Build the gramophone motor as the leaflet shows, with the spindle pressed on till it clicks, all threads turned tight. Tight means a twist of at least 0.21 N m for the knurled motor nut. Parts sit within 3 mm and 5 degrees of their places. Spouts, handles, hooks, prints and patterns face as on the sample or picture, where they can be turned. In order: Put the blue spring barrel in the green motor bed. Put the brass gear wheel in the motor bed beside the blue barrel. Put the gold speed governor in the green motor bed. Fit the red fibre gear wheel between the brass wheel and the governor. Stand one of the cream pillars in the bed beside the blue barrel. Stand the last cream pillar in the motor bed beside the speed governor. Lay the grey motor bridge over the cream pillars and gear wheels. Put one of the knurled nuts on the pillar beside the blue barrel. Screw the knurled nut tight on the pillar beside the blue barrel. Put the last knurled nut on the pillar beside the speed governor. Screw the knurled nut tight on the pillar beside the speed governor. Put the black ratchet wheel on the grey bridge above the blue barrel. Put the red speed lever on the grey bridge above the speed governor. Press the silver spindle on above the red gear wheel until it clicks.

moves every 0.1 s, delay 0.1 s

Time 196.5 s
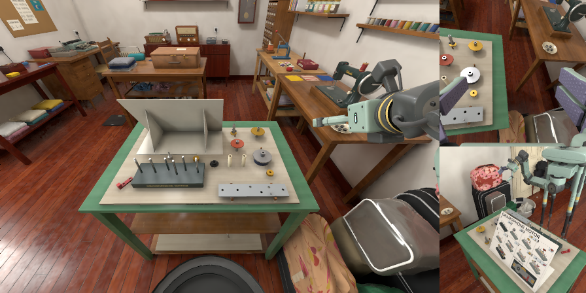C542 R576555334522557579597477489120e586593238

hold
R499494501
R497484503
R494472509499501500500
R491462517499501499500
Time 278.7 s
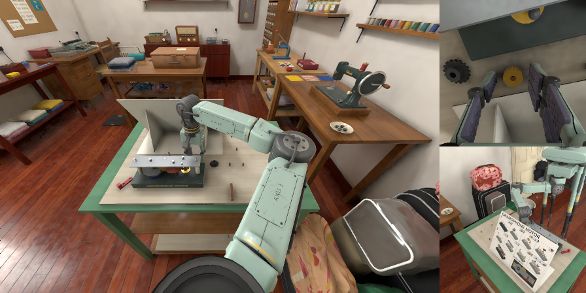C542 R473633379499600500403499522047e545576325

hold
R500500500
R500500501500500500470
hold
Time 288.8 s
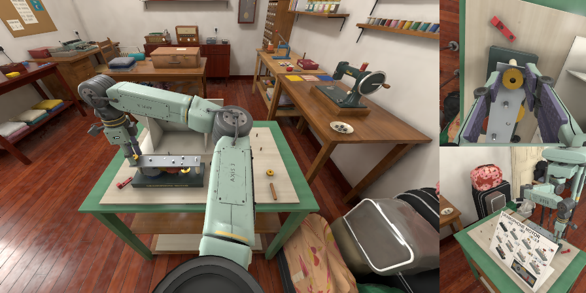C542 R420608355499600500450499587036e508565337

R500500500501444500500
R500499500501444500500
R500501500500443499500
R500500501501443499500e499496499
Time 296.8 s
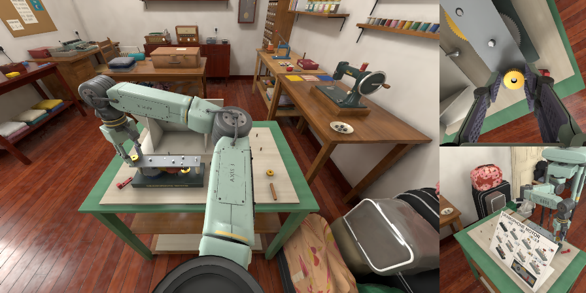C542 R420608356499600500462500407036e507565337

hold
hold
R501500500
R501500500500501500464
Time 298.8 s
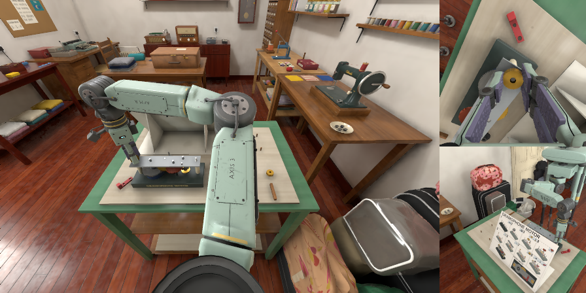C542 R420608355499600500474499597025e508553333

R500500500500557500500e500500500
R499500500500556500500
R499500500499556501500e500497499
R499500501499557501500e500503501
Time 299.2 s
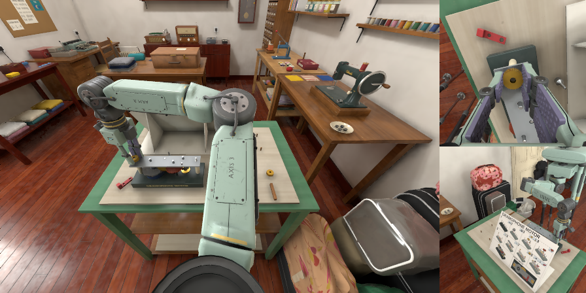C542 R420608355499600500552500585025e508551333

R499500501499557500500
R499500501499556500500e499497499
R499500501500556501500e501503501
R500500501500556501500
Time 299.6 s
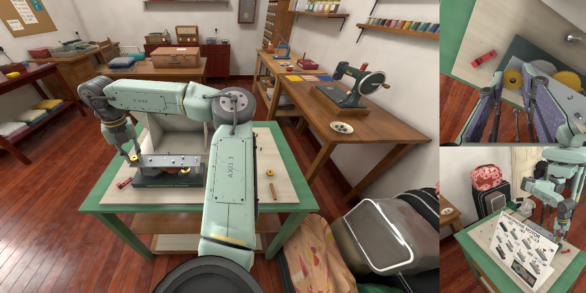C542 R420608355500600500595500532025e508552333

R500500501500556501500e501503501
R500500501500557501500e501504502
R500500501500557501500
R500500501500558501500e500499500
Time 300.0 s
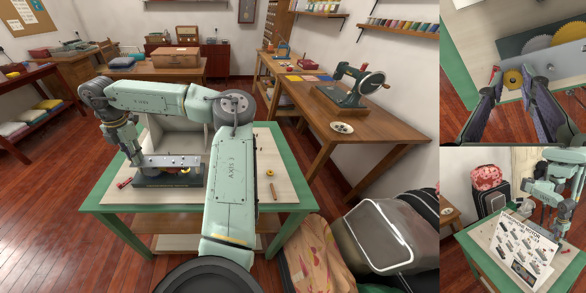C542 R420609355499600500588501453025e508552333

R500500502500556501500e501503501
R500500502499556501500
R500500501500548501500
R500500501500539500511
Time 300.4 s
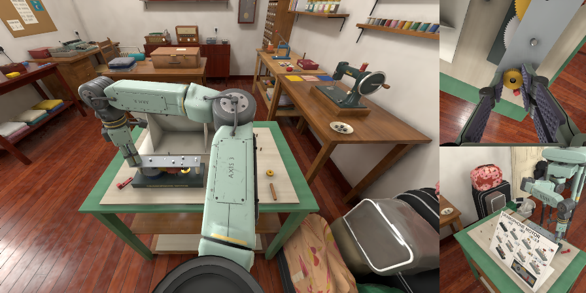C542 R420609355499600500525500403025e508551333

hold
R500500501500500500500
R500500500500483500500
R500500500500472500500
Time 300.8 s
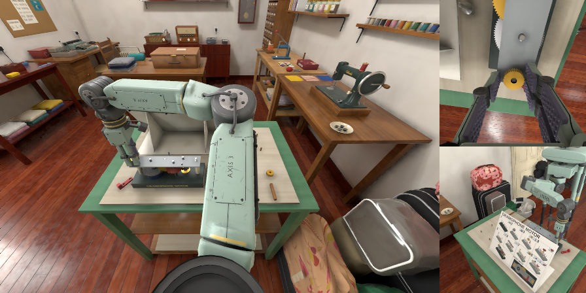C542 R420609356499600500525500403037e508550332

R500500500501459500500
R500500500501449500500
R500500500501445500500e500515505
R500501500500443500500
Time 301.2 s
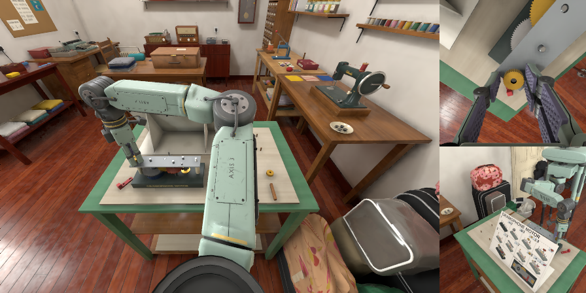C542 R420608356499600501580501440037e508554334

R500501499500444500500
R500500499501444499500
R500500499501444500500
R500500500501444500500
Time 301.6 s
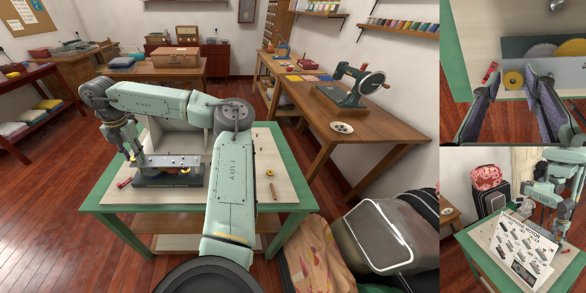C542 R420609355499600500597501525037e508559335

R500500500500443500500
R500500499500443500500
R500500500501444500500
R500500500501444500500e498512503
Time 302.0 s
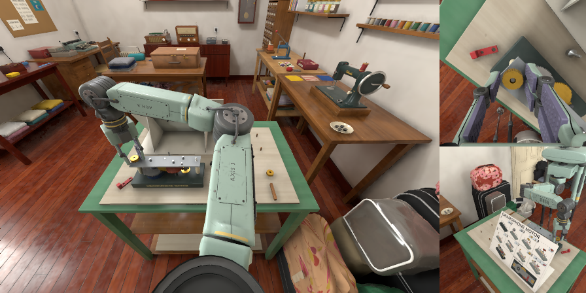C542 R420608355499600500548500588037e508563336

R500500500501444499500e498503501
R501501500501443499500e500495499
R501500500500444500500
R501500500500444500500
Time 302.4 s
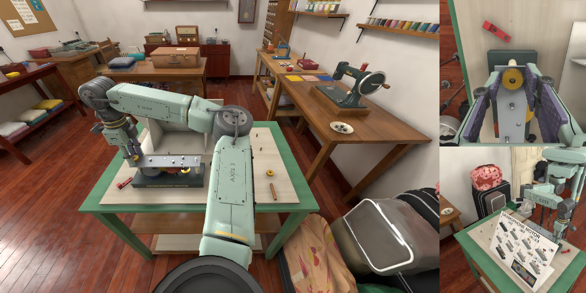C542 R421609355499600500480499598037e508564337

R500500500500443500500
R499500500501443500500e500495499
R500500500501443500500
R501499501501443500500
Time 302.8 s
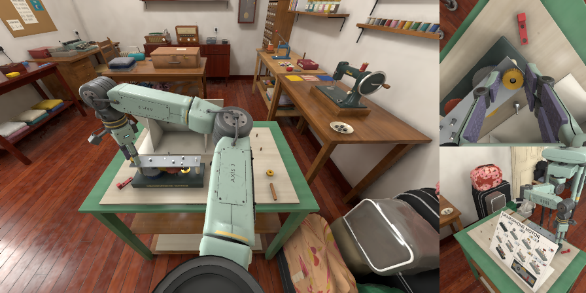C542 R421609355499600501415499553037e508564337

R500500501500444499500
R499500501500444499500e499496499
R499500500501443500500e501491498
R501500500501443500500
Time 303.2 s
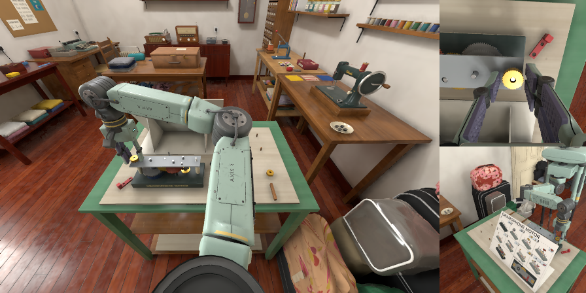C542 R420608356499600501406499466037e508563336

R501500500500442500500
R500500500500445500500
R499500500501453500500
R499500500501461500500
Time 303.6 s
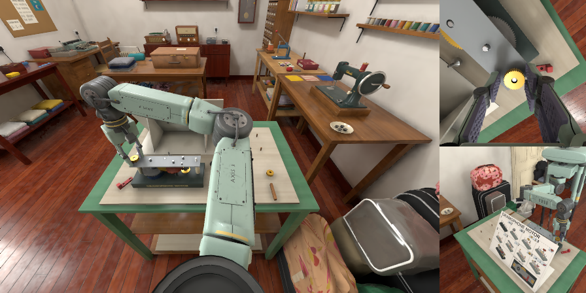C542 R420608356499600501453500412037e508566337

R500500500500478499500
hold
R500500500500499500500
hold
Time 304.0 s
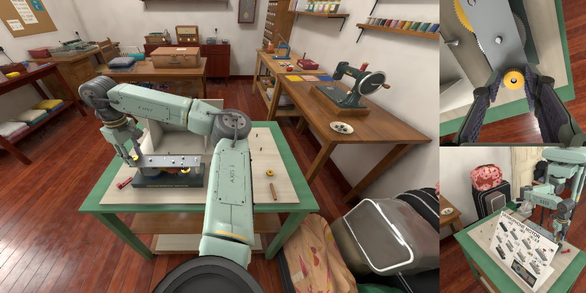C542 R420608356499600500465500406037e507567337

R500501500500501500463
R500501500500503500500
R500500500500508500500
R500500500500518500500
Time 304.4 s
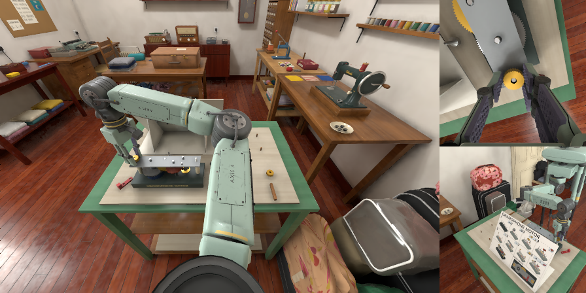C542 R420609355499600500460500408026e507567337

R500500501500529500500
R500500501500541500500
R500500501500550500500
R501500501500556501500
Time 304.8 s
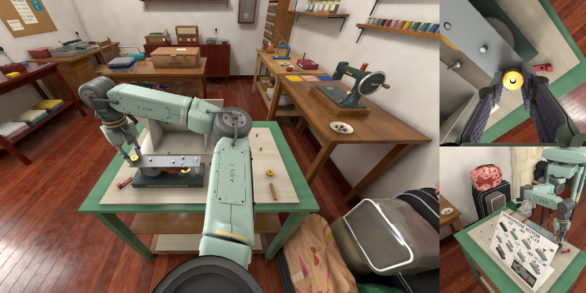C542 R420609355500600500419500442026e508564337

R500500501500557501500
R500500500499557501500
R500500500499557501500
R500500500500557500500
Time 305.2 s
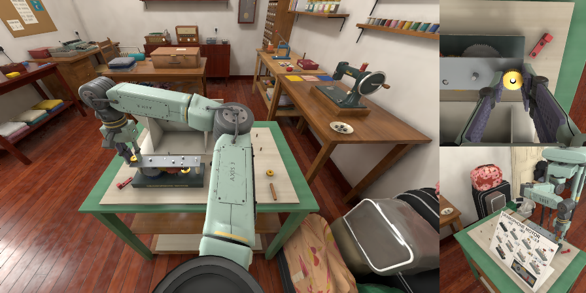C542 R420609355499600500404499528025e508561336

R500500500500557500500
R500500500500557501500
R500500500500556501500
R500500500499557501500
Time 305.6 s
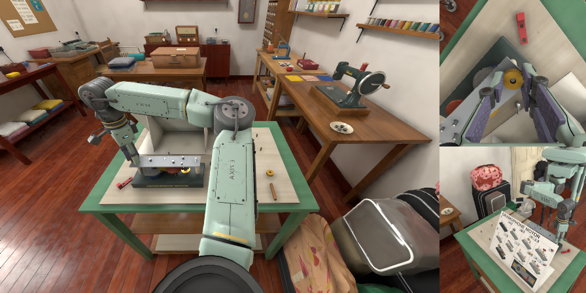C542 R420609355499600501454499589025e508556334

R500500500499556501500
R500500500499557500500
R499500500499557500500e499497499
R499500500499558500500e499500500
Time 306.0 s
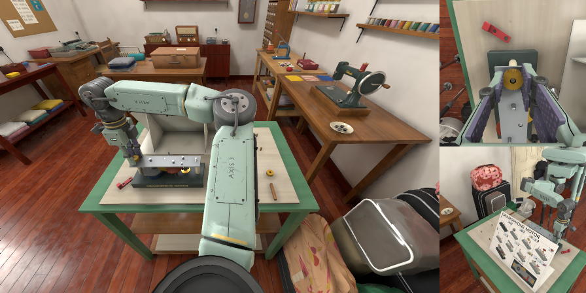C542 R420609355499600500533500594025e508552333

R499500501499557500500e499500500
R499500501499556500500e500503501
R499500501500557501500
R499500501500557501500e501498499
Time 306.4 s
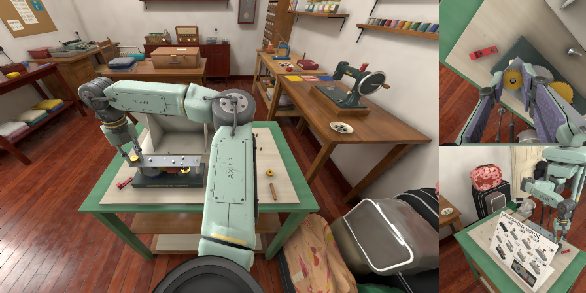C542 R420609355500600500591500541025e508552333

R499500501500556501500e501504501
R499500501500556501500
R500500501499557501500e500497499
R500500501499556501500e501503501
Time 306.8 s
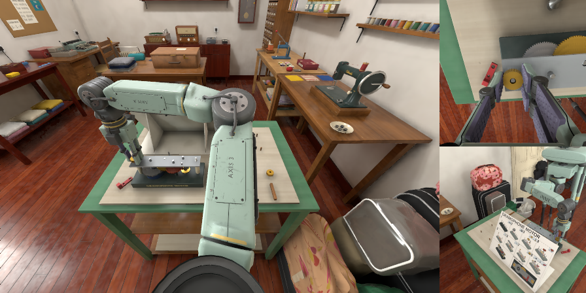C542 R420609355500600500596500472025e508551333

R500500501500556501500
R500500501500556501500e500494498
R500500501500555500500
R500500501500548500500
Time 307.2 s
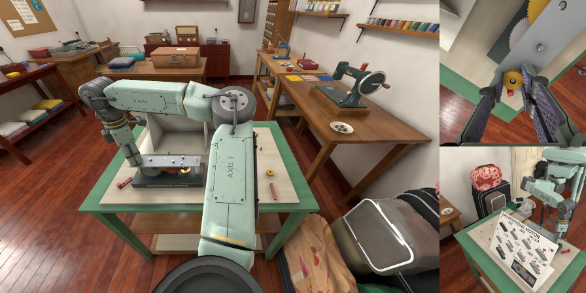C542 R420609355499600500540500408025e508549332

R500500501500537501511
hold
R500499501500501500500
R500499500500485500500
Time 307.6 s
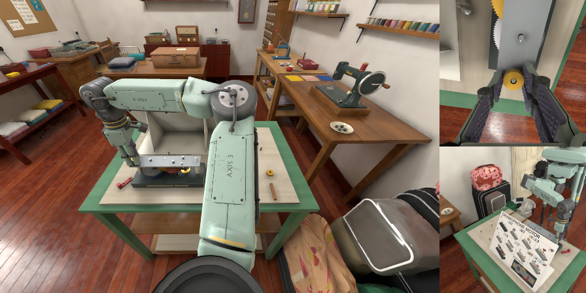C542 R420609356499600500518501402036e508547331

R499500500500473500500
R500501500500460500500
R500500500501450500500
R500500500501445500500
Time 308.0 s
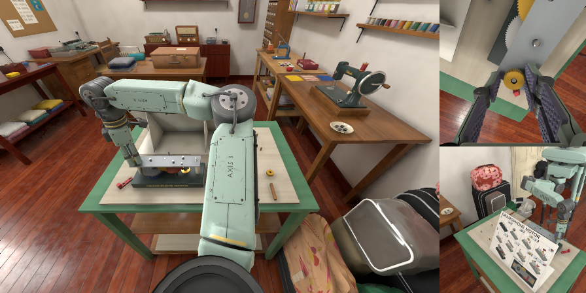C542 R420609356499600500566501425036e508551332

R500500500501445499500
R500500499500445499500e499515505
R500500499500445500500
R500500500500446500500
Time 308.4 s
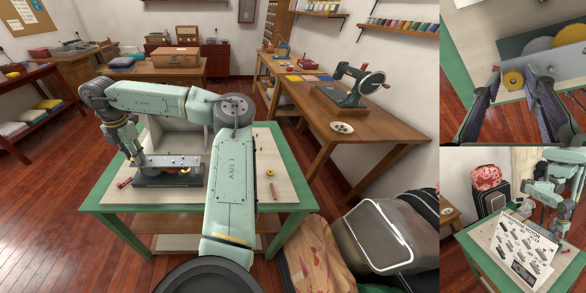C542 R420609355499600500600501494036e508556334

R500500500501445500500
R499500499501445500500
R500501499501445500500
R500501500500445500500
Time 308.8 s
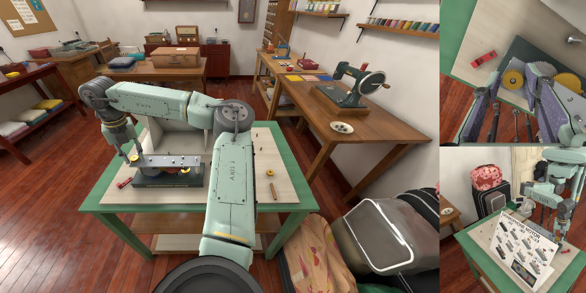C542 R420609355499600500568500574036e508560336

R500500500500444500500
R501500500501445500500
R501500500501445500500
R500500500501445499500
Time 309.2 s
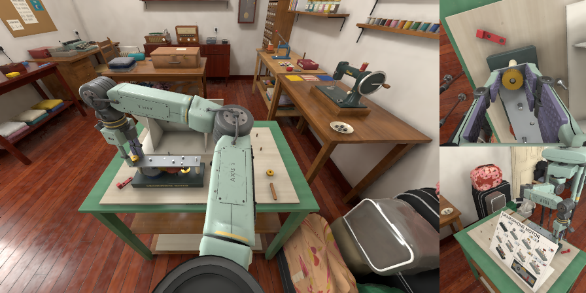C542 R420609355499600500494500600036e508564336

R500500500501444499500e500495499
R500500500500446500500
R501499500500446500500
R500500501500444500500
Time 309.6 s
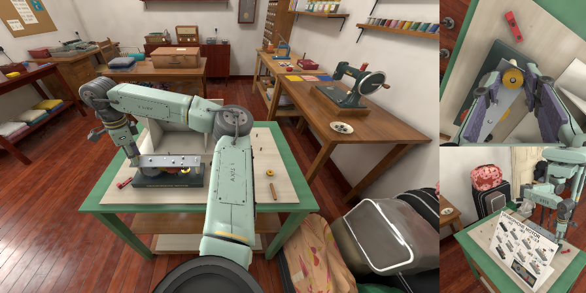C542 R421609355499600500432499573036e508564337

R500501501501447500500e500499500
R500500500501453500500e501491498
R500499500501463500500
R500500500500478500500
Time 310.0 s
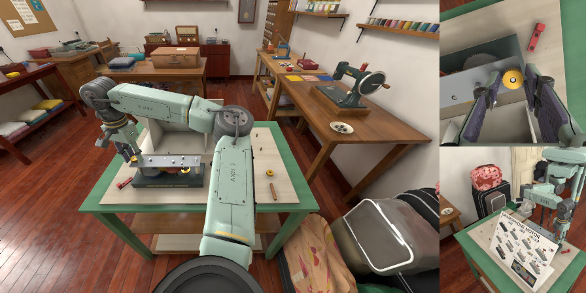C542 R421609356499600501401499511036e508563336

hold
hold
hold
R500500500500503499464
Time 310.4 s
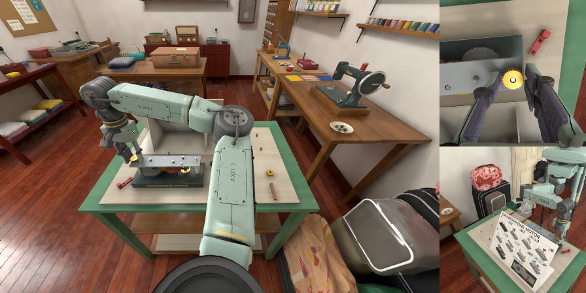C542 R420609355499600500400499508036e508564336

R500500500500508499500
R500500500500517500500
R500500500500527501500
R500500500500538501500
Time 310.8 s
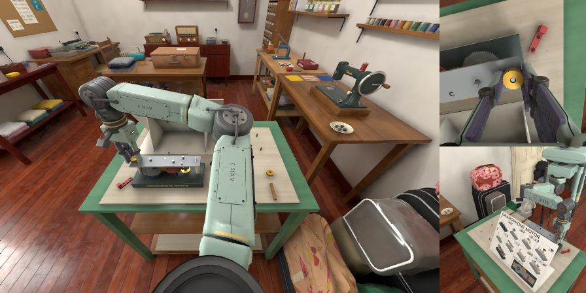C542 R421609355499600500407499537026e508562336

R500500500500547500500
R500500500499552500500
R500500500499553500500
R499500500499554500500
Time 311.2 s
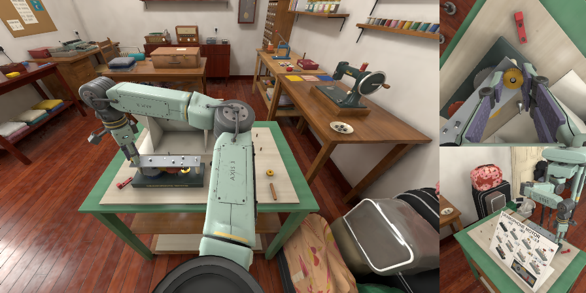C542 R421609355499600500449499586026e509559335

R499500500500553500500
R499500500500553500500
R499500500500553500500
R499499501500554501500
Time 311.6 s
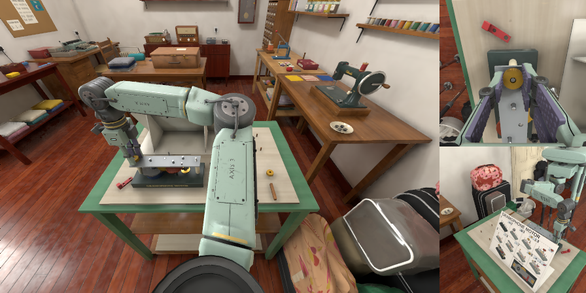C542 R420609355500600501531500595026e508554334

R499499501499553501500
R499499501499553501500e500502501
R499499501500553501500
R499499501500554501500e500500500
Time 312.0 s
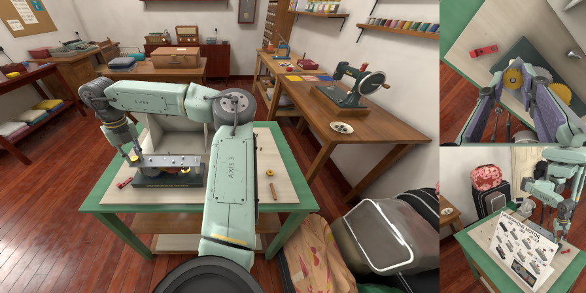C542 R420609355499600500583500556026e508552333

R499499502500554501500e500504501
R499499502499553501500
R499499502499553501500
R500499502500554500500e500501501
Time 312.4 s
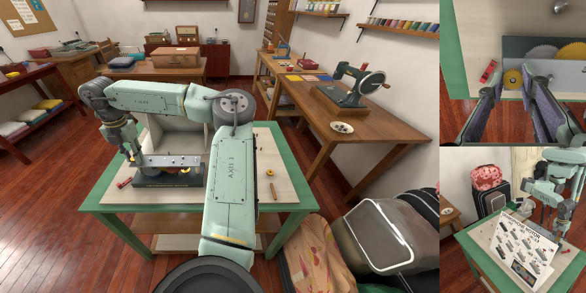C542 R420609355499600500599501484026e508551333

R500499501500553500500
R500499501500547500500e500499500
R499499500500538500500
R500499501500522500500
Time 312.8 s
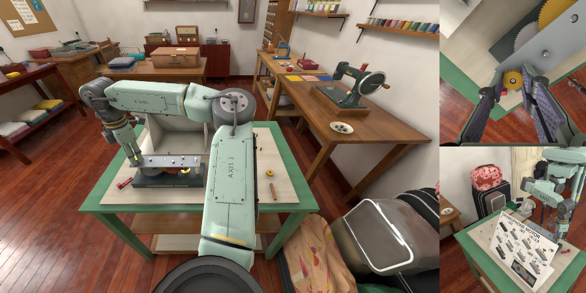C542 R420609355500600500569500428026e508551333

R500499501500509501500
hold
hold
R499499501501516500500e500509503
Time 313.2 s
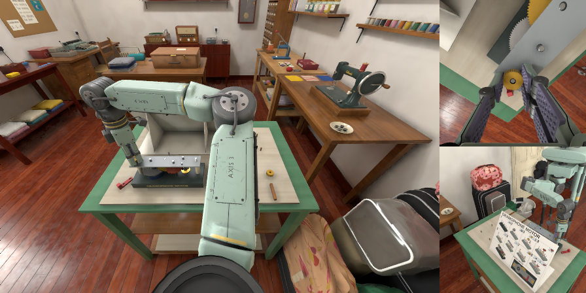C542 R420609355499600500563500422026e508551332

R499499501500528500500
R499500501500523500500
hold
hold
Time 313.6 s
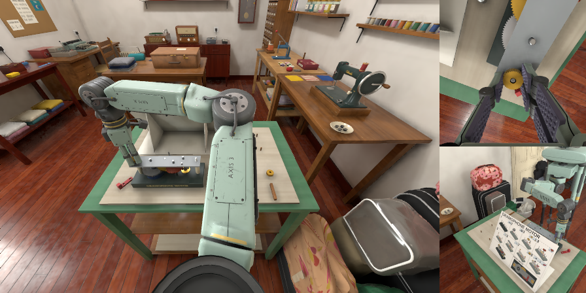C542 R420609355500600500541500409026e508552333

hold
R500500501500501501511
hold
hold
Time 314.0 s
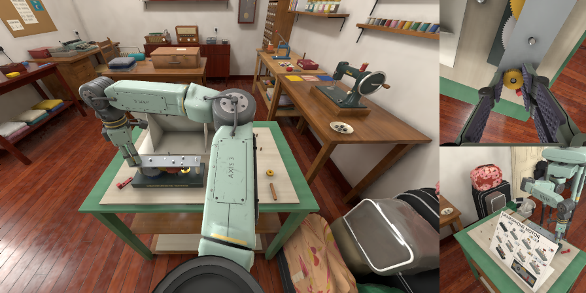C542 R420609356499600500540500409036e508552333

hold
hold
hold
R500490500
R502481500501500500511
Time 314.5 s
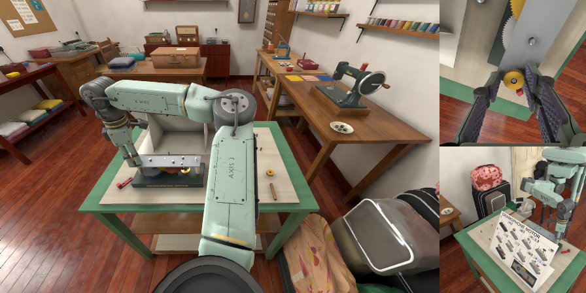C542 R420609356499600500540500409037e508551333

R512477500502499500500
R525480500503499499500
R539486499504498500500e538493489
R550492499506498500500e549496485
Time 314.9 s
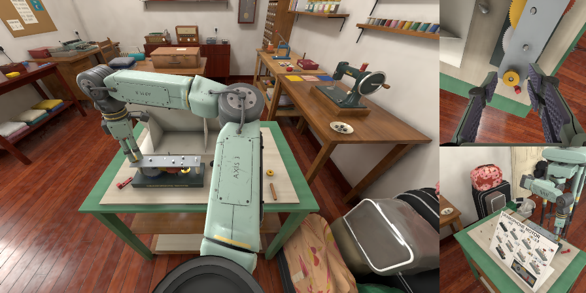C542 R430599355499600505542505409048e518547329

R555497499506498500500e553507485
R556501500505498499500e552518486
R557504500504498499500e552519482
R556506501503498499500
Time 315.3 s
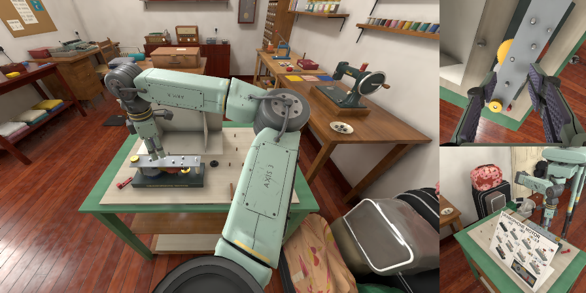C542 R450599355499599512544511411048e540552322

R556507500503498499500
R555509501502497499500
R556511501502497499500e543509465
R555511501501497499500e539507463
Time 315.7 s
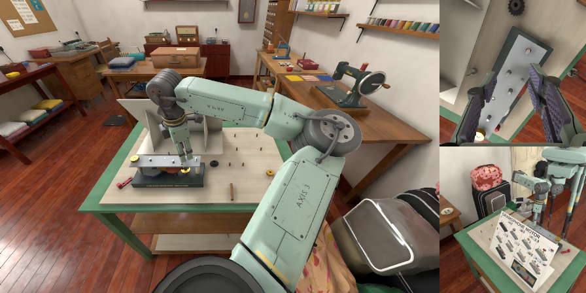C542 R473602355498599516548515413048e559556309

R556512501501497499500e536512463
R555513502500497499500
R555515502499497499500
R555515502499497499500
